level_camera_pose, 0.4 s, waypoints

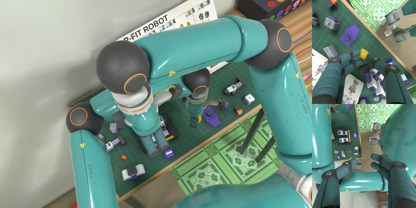R -77 519 205, 1 100 -3, 48 -3 -88, 32, tips 0 -26 146, 12 24 146, -12 24 147. L 40 797 373, 2 100 2, -30 2 -95, 6, tips 0 12 145, 12 -15 147, -12 -7 144. Base. Camera 898, -11 88 47, 99 12 0
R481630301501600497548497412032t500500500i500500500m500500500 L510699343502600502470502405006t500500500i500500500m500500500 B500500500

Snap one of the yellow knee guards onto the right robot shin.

Rt500501499 L503694340501600501539500408000t500493497i500512496
